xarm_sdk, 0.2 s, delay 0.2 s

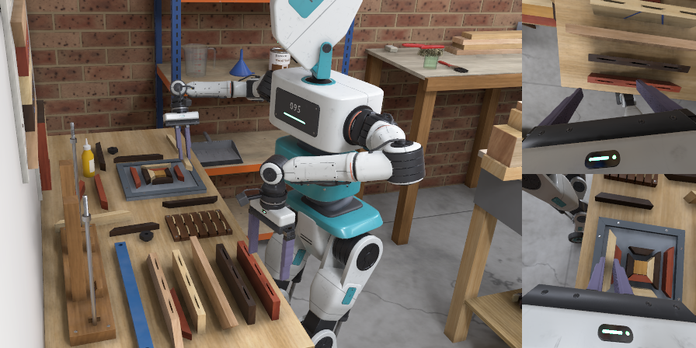R 213 -554 87, 11 42 -90, 96 -26 0, 19. L 400 250 138, 0 0 -100, 0 -100 0, 128. Base. Camera 1167 1235 957, -54 -73 -42, -82 57 6
right.set_servo_cartesian([213.1, -553.6, 87.3, -179.8, -25.9, 74.6])
right.set_gripper_position(123)
left.set_servo_cartesian([399.9, 249.7, 138.1, 180.0, 0.0, 0.1])
left.set_gripper_position(850)
base.move(0.0, 0.0, 0.0)

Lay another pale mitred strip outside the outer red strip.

right.set_servo_cartesian([214.4, -554.5, 63.0, -179.8, -25.9, 74.5])
right.set_gripper_position(3)
left.set_servo_cartesian([399.8, 249.8, 138.0, 180.0, 0.0, 0.1])
base.move(0.0, 0.1, 0.0)
